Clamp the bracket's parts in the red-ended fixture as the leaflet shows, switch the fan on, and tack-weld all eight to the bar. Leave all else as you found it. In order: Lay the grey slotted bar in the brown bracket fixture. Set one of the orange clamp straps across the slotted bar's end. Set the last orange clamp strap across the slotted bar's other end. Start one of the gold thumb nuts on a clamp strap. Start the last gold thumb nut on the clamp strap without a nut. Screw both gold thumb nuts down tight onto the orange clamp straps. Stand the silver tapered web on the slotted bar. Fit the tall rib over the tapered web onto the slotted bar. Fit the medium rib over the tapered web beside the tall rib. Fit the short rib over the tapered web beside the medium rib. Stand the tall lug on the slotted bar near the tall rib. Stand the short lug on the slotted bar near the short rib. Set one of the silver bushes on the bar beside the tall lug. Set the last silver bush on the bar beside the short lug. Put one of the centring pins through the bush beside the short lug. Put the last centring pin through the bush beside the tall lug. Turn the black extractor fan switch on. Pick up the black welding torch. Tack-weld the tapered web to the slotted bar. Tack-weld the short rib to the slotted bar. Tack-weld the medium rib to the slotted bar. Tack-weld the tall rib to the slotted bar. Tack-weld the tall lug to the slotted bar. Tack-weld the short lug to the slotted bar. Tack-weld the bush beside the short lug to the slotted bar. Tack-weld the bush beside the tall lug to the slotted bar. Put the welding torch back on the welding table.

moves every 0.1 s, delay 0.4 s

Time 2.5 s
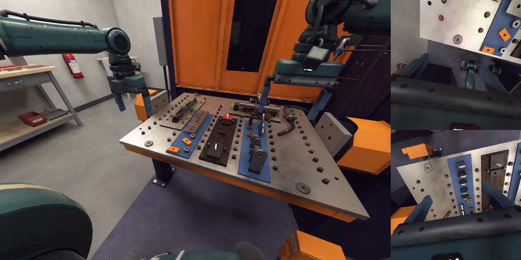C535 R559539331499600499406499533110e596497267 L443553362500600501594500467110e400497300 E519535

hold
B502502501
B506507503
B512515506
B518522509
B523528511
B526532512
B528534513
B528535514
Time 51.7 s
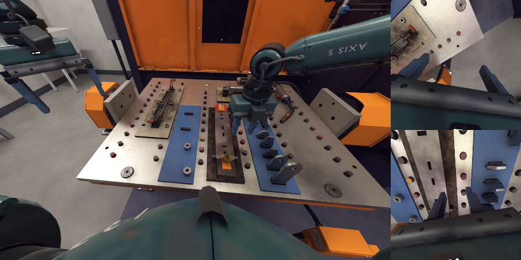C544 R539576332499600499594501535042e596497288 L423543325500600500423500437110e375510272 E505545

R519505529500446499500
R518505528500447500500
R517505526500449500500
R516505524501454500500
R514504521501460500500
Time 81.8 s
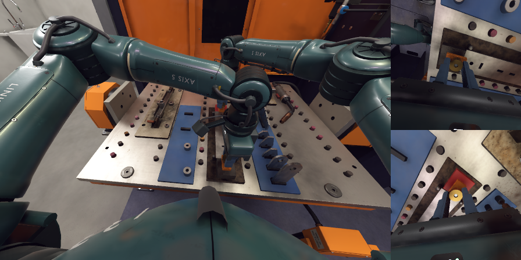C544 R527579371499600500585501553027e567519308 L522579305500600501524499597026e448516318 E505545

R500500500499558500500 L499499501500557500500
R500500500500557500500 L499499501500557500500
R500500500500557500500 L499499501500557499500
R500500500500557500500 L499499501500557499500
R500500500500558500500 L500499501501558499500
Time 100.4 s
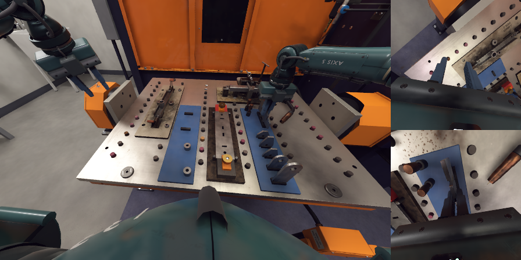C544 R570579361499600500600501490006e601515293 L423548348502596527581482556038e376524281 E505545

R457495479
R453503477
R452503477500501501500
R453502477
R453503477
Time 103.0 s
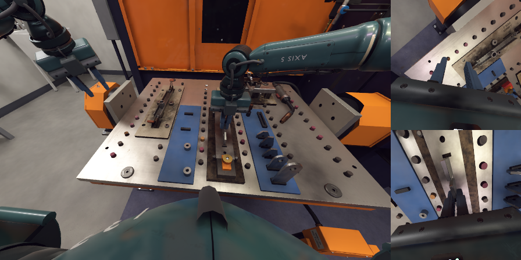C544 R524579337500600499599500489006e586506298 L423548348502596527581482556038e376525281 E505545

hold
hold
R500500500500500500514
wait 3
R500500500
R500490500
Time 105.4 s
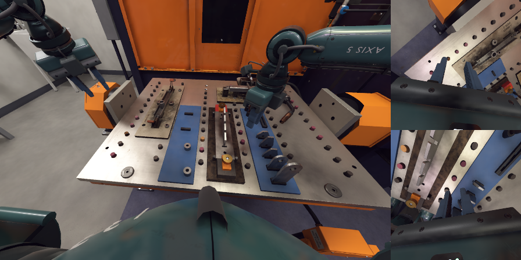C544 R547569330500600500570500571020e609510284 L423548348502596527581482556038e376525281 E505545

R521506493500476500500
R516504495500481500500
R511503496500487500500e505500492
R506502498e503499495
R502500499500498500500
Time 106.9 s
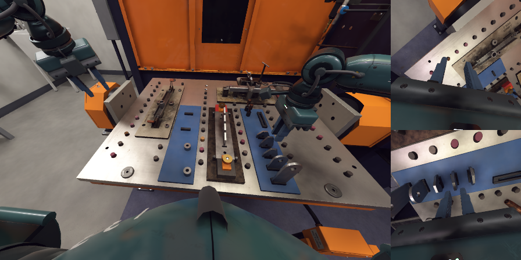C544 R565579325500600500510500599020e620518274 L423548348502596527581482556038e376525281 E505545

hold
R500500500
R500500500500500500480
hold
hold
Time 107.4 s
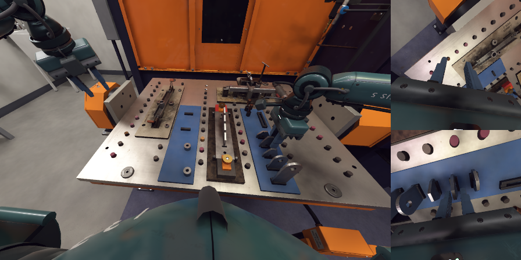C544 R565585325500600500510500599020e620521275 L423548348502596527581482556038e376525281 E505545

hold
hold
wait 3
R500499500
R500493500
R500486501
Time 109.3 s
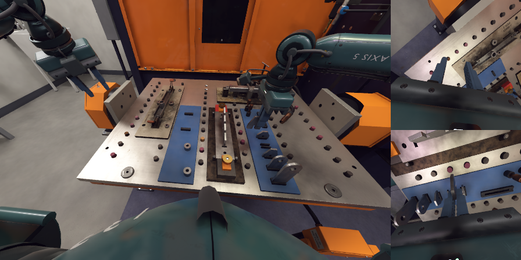C544 R548569335500600499511501599006e604511289 L423548348502596527581482556038e376525281 E505545

R483501511
R493503505
hold
R500500500
hold
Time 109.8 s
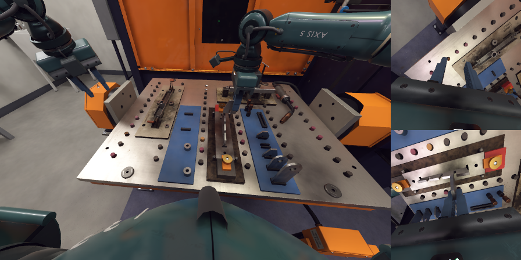C544 R530563346500600499511501599006e588509299 L423549348502596527581482556038e376525281 E505545

R500501500
R499502499
R499504499
R499505499
R499506499
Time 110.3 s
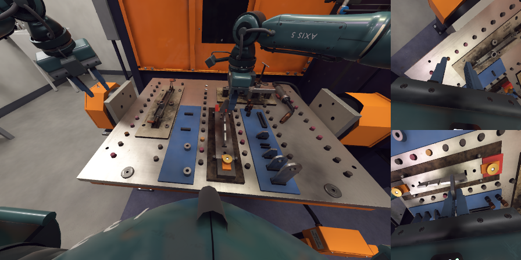C544 R529564347499600500511500599006e588510299 L423548348502596527581482556038e376525281 E505545

R500505500
R500505500
R500505500
R500506500
R501506500
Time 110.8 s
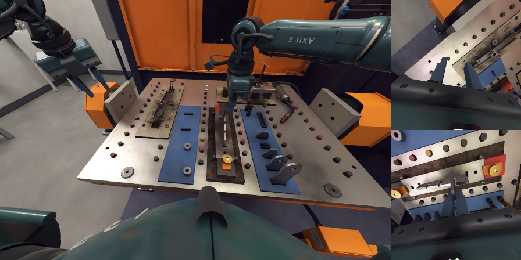C544 R529567346499600500511500599006e588511299 L423548348502596527581482556038e376525281 E505545

R500506500
R500505500e499499500
R500505500
R500505500
R500506500
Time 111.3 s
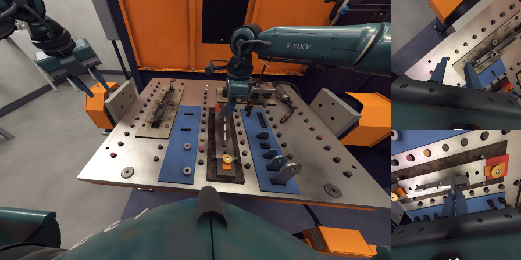C544 R529570346499600500511500599006e588512300 L423548348502596527581482556038e376525281 E505545

R500506500
R500505500
R500505500
R500505500
R500506500
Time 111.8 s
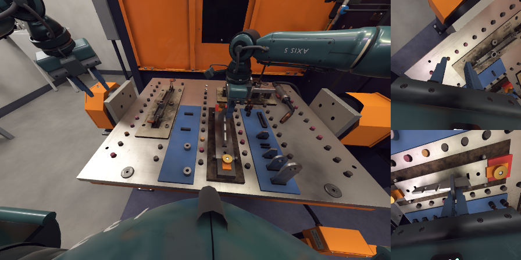C544 R529573346499600500511500599006e588513300 L423548348502596527581482556038e376525281 E505545

R500506500
R500505500
R500505500
R500505499
R500506499
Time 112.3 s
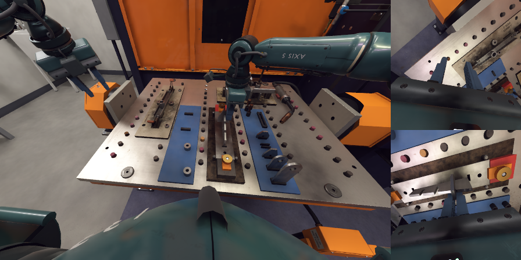C544 R529576346500600500511500599006e588514300 L423548348502596527581482556038e376525281 E505545

R500506500
R500505500499500500500
R500503500
hold
R500500500
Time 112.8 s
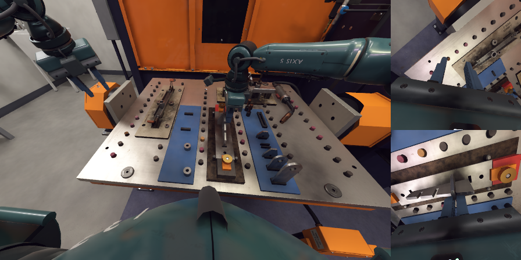C544 R529579346499600500511500599006e589515301 L423548348502596527581482556038e376525281 E505545

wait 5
R500500500500500500514
hold
hold
hold
hold
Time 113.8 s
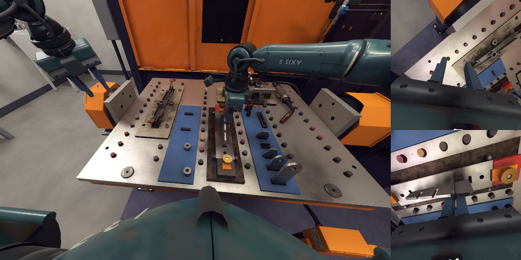C544 R529578346500600499511501599009e588515301 L423548348502596527581482556038e376525281 E505545

R500490500
R500477500
R501462499
R504456496
R515469486
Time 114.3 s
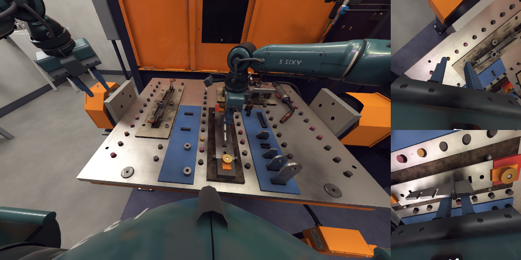C545 R529576346499600499511501599020e588515301 L423548348502596527581482556038e376525281 E505545

R527492474
R535509467
R537515466500499501500
R536518466e540508469
R536519466
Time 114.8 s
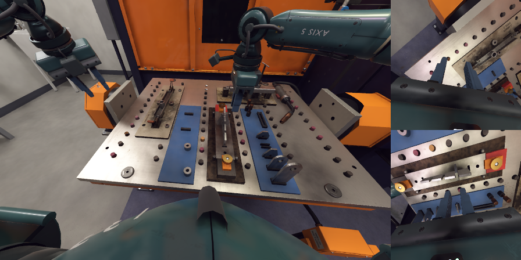C544 R535562340499600500511501599020e595509295 L423548348502596527581482556038e376525281 E505545

R536518465
R535518466
R529515472
R521511480
R512506489499499500500
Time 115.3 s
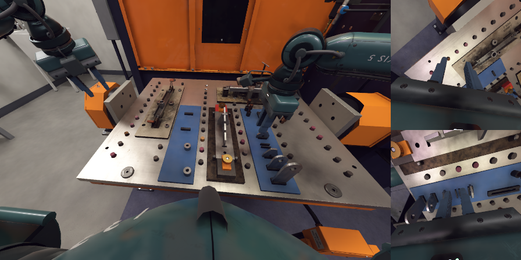C544 R556572321499600500510500599020e616514278 L423548348502596527581482556038e376525281 E505545

hold
hold
R499500500
hold
R501505500
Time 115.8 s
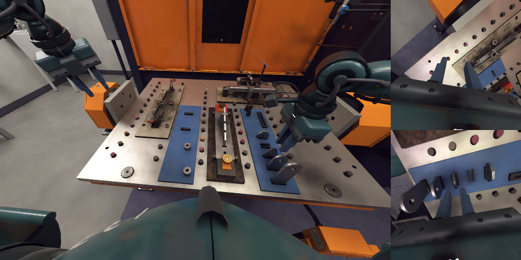C544 R564576314498600500509500600020e624519268 L423548348502596527581482556038e376525281 E505545

R501512501501501500500
R501518501
R500519500
R500518500
R500516500
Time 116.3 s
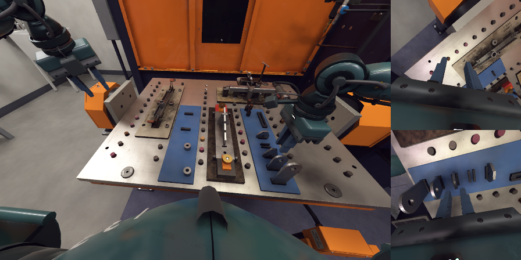C544 R564578314499600500510500600020e624520268 L423548348502596527581482556038e376525281 E505545

R500510500
hold
hold
R500500500500500500480
Re498495501
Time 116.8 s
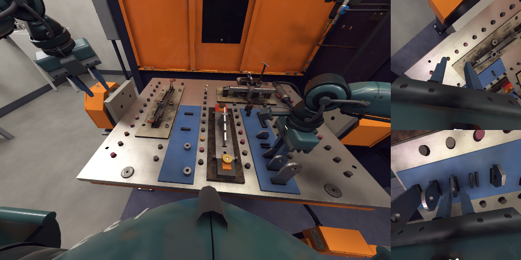C544 R564586314499600500510500599020e624523269 L423548348502596527581482556038e376525281 E505545

hold
hold
R500499500
R500494500
R500487500
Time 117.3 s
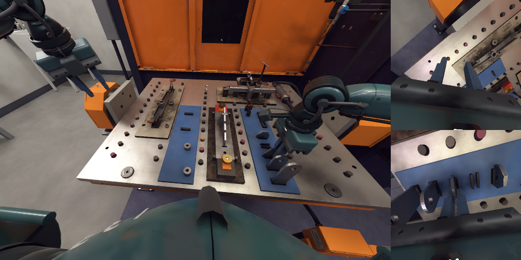C544 R564587314499600500510500599006e624522269 L423548348502596527581482556038e376525281 E505545

R498481501
R496477503
R485477511
R473479519
R464483524
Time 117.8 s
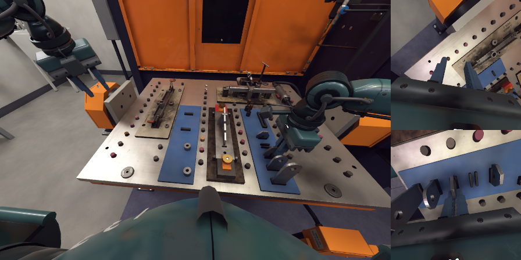C544 R564582314499600500510500599006e624521268 L423548348502596527581482556038e376525281 E505545

R462486525
R462487526e466486532
R462488526500500500500
R462488526
R463488524
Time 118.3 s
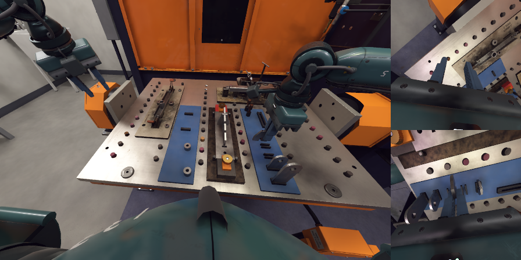C544 R550572323499600500510500599006e613514282 L423548348502596527581482556038e376525281 E505545

R471493519
R481500513
R491503507
hold
R499500500
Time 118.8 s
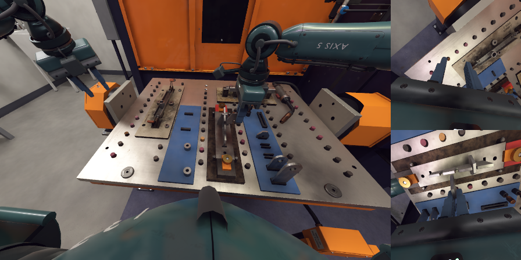C544 R531566336499600499510501599006e595510295 L423548348502596527581482556038e376525281 E505545

hold
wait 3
R500502499
R499504499
R499505499
R500505500
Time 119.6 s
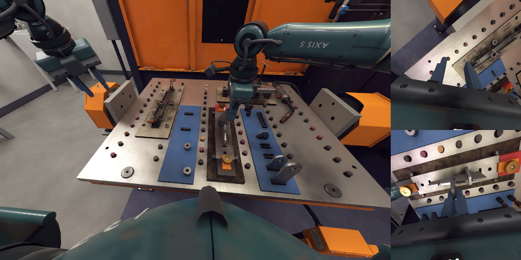C544 R528567337499600500510500600006e592510297 L423548348502596527581482556038e376525281 E505545

R500505500
R500505500
R500505500
R500506500
R500506500
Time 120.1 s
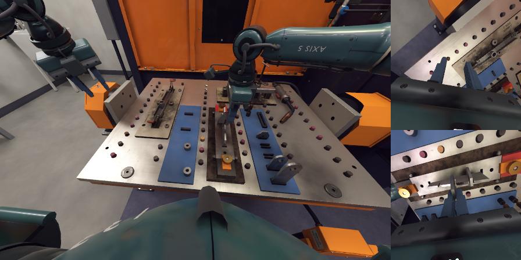C544 R528570337499600500510500599006e592511297 L423548348502596527581482556038e376525281 E505545

R500505500
R500505499
R500505499
R500505500
R500505500
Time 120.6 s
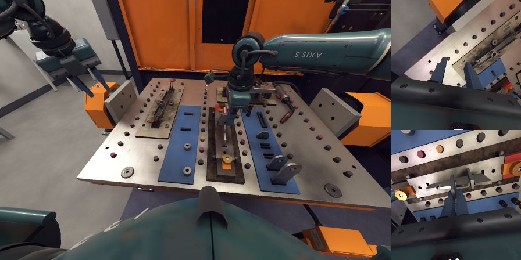C544 R528573337499600500510500599006e593512298 L423548348502596527581482556038e376525281 E505545

R500505500
R500505500
R500505500
R500505500
R500506500
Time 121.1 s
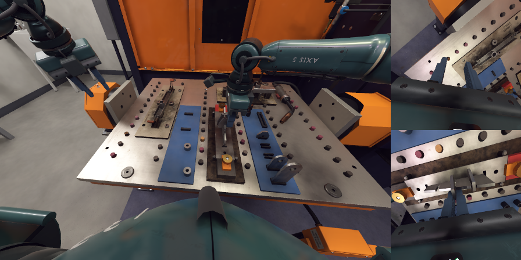C544 R528576337499600500510500599006e593514298 L423548348502596527581482556038e376525281 E505545

R500505500
R500505500e499498500
R500505500
R500505500
R500505499
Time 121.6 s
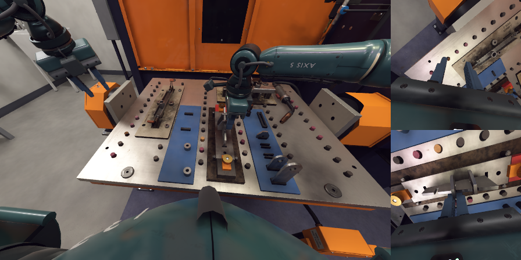C544 R528578337499600500510500599006e593515298 L423548348502596527581482556038e376525281 E505545

hold
hold
R500500500
hold
hold
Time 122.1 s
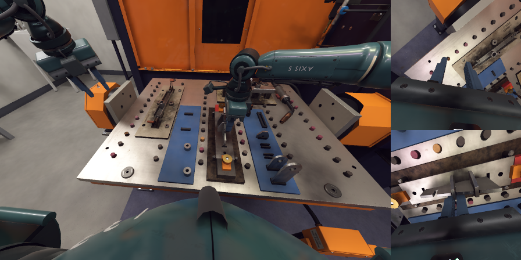C544 R528580337499600500510500599006e593515298 L423549348502596527581482556038e376525281 E505545

hold
hold
hold
R500500500500500500514
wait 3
R500495500
R500483500
R501469500
R505458500
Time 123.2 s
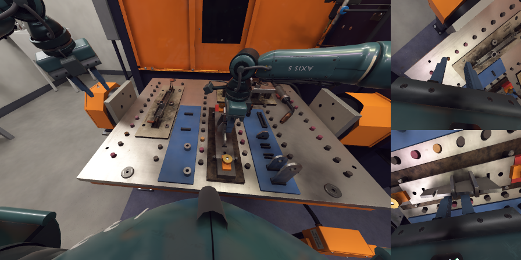C544 R528580337499600500510500599020e593515298 L423548348502596527581482556038e376525281 E505545

R514462499
R530484498
R544507497499500500500
R550520497e534512479
R550523497e532513478
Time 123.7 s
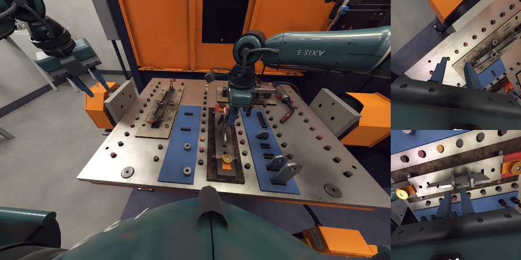C544 R529566337499600500510500600020e594509295 L423548348502596527581482556038e376525281 E505545

R548522497500500499500e529514478
R544521497e525513479
R535517498
R524511498
R511505499
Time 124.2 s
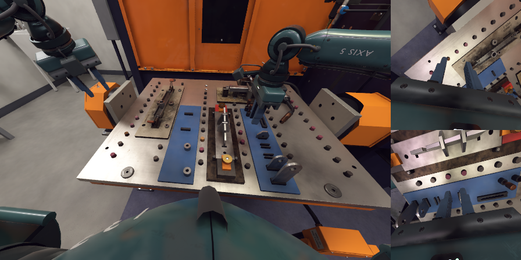C544 R552571336499600499510501599020e611515285 L423548348502596527581482556038e376525281 E505545

hold
hold
hold
R500506501
R501513502
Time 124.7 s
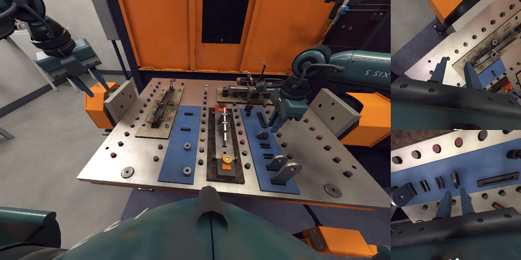C544 R566578335499600499510501599020e616518279 L423548348502596527581482556038e376525281 E505545

R501518502
R500518501
R500516500
R500514499
R500508499
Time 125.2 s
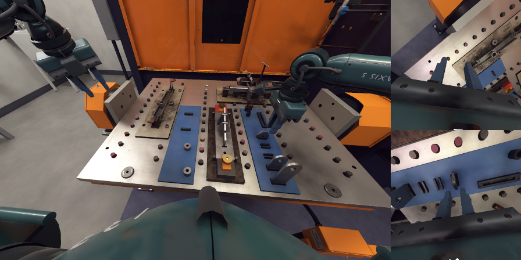C544 R566582335499600499510501599020e616520280 L423548348502596527581482556038e376525281 E505545

R500503500
hold
R500500500500500500480
hold
hold
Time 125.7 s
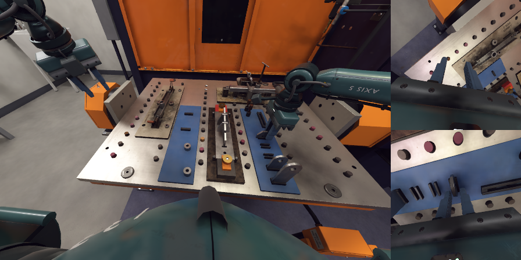C544 R566588335499600499510501599020e616522281 L423548348502596527581482556038e376525281 E505545

hold
hold
hold
R500499500
R500493500
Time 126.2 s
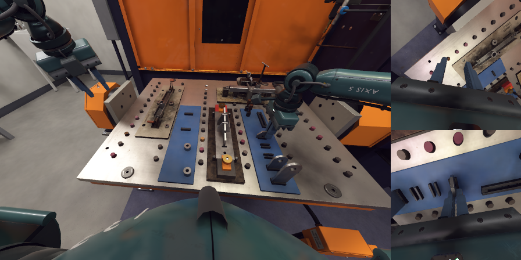C544 R566588335499600499510501599005e616522280 L423548348502596527581482556038e376525281 E505545

R499486500
R495478500
R489473499
R473474496
R458479493e480483516
R449484491e474481520
R448485490e472485521
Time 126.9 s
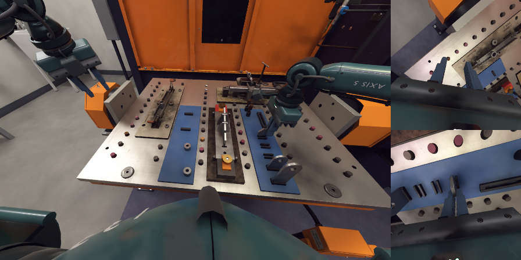C544 R564579335499600499510501599005e616519281 L423548348502596527581482556038e376525281 E505545

R448486490e470487521
R451488491
R461496494
R476504496
R489505498
